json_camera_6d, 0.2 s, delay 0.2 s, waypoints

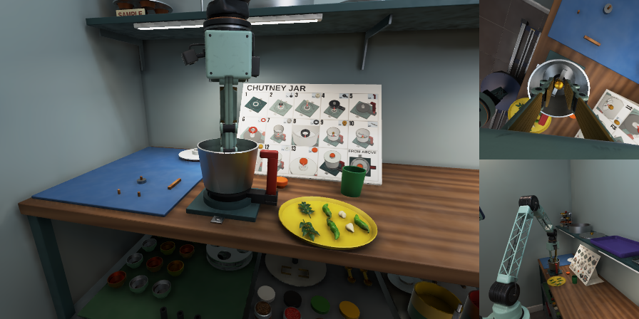R -25 -4 525, -1 95 30, -8 -30 95, 31. Camera 266, 1 -95 -30
{"arm": {"position": [-0.025, -0.004, 0.525], "rotation": [-0.997, 0.018, -0.081, -0.083, -0.302, 0.950], "gripper": 0.031}}

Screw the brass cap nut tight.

{"arm": {"position": [-0.025, -0.005, 0.524], "rotation": [-0.738, 0.203, -0.644, -0.675, -0.230, 0.701], "gripper": 0.031}}
